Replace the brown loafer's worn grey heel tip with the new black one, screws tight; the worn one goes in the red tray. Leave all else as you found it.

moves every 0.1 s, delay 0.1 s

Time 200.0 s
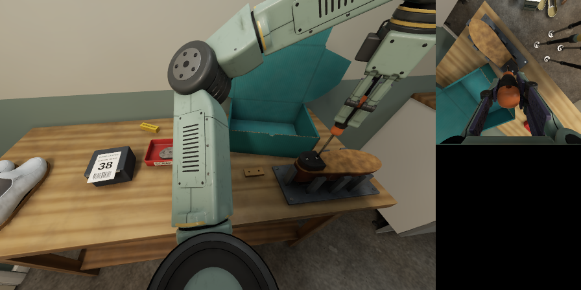C547 R569551321503600503433504426031e489535324 E496546

R499503501501561502500e498501501
R499503501501560502500e498501500
R499503502501560502500e498501500
R499503502501560502500e498502501
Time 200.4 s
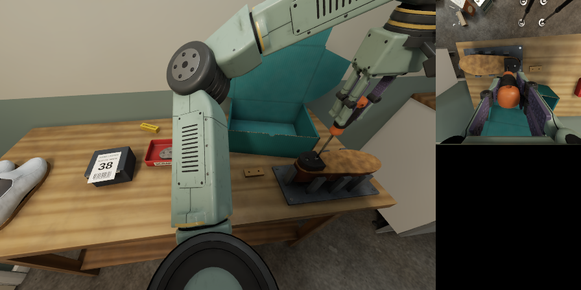C547 R569552321503600503400502506031e488535324 E496546

R499503502501559502500e499501501
R500503502501559502500e499501500
R500503502501560502500e500501500
R500503501501556502500e500501501
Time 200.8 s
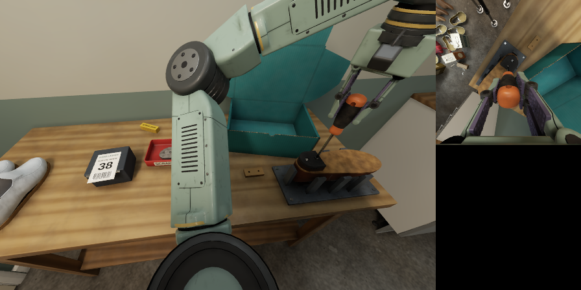C547 R568552322503600503440499580031e488535324 E496546

R500503501501535501500
R500503500500514501500
hold
hold
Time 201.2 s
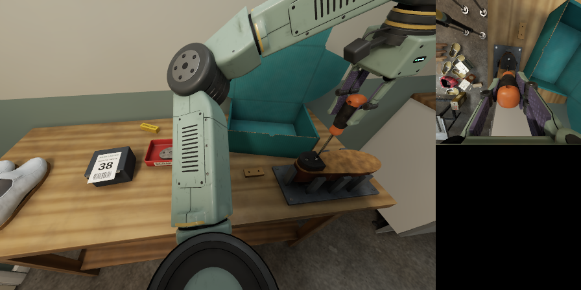C547 R568552322503600503478497598031e488536324 E496546

R500498500500497500500e498496497
R499494500499491500500e497490493
R499494500499472499500e493483489
R500497499499453499500e490479485
